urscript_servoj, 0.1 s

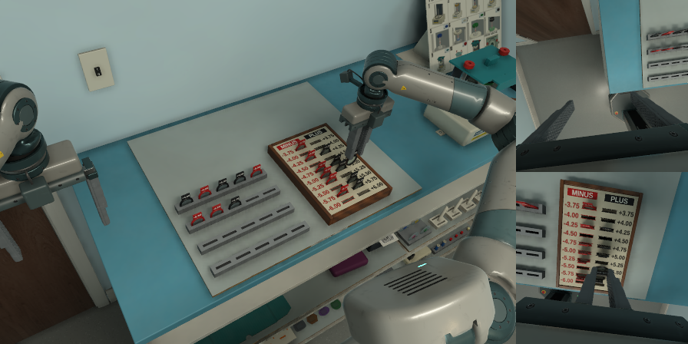R joints 117 62 -102 105 -75 99 -136, 543 -402 131, 0 0 -100, -1 -100 0, 23. L joints 151 45 -122 97 -49 101 -137, 501 318 328, 0 0 -100, 0 -100 0, 128. Torso joints 617. Base. Camera 21 271 917, 55 -38 -74, -52 -85 5
servoj([2.0496, 1.0868, -1.7762, 1.8374, -1.3012, 1.7248, -2.3800]) # right
rq_move(209) # right
servoj([2.6284, 0.7904, -2.1321, 1.6882, -0.8631, 1.7603, -2.3832]) # left
rq_move(0) # left
set_torso([0.617])
set_base([0.000, 0.000, 0.0000])

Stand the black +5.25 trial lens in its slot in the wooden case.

servoj([2.0310, 1.0920, -1.7819, 1.8484, -1.3156, 1.7046, -2.3774]) # right
rq_move(255) # right
